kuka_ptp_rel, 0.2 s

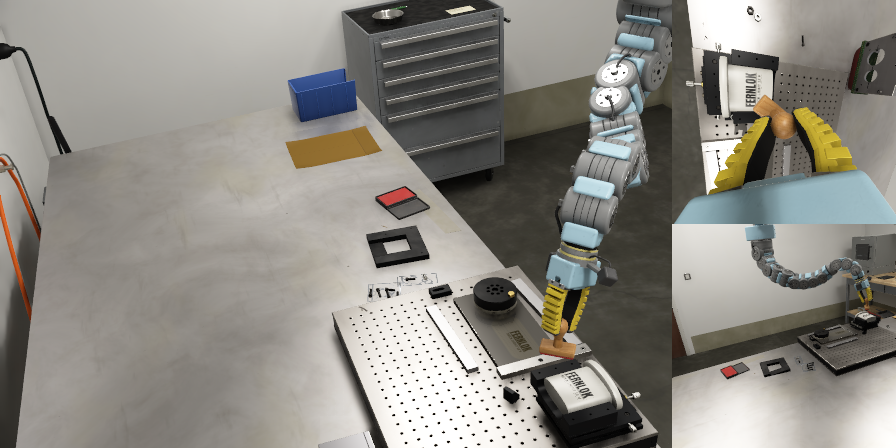R joints -49 20 -19 15 -28 -34 114, 383 697 209, 23 32 -92, 67 63 39, 23. Torso joints 426. Base. Camera 525 1794 1126, 18 -83 -52, -98 -14 -12

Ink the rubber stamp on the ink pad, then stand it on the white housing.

PTP_REL {A1 -0.39, A2 -0.03, A3 0.01, A4 -0.28, A5 -0.03, A6 0.36, A7 0.86}
GRIP(4.5)
SET_base({forward 0.0, left 0.0, turn_left -0.05})
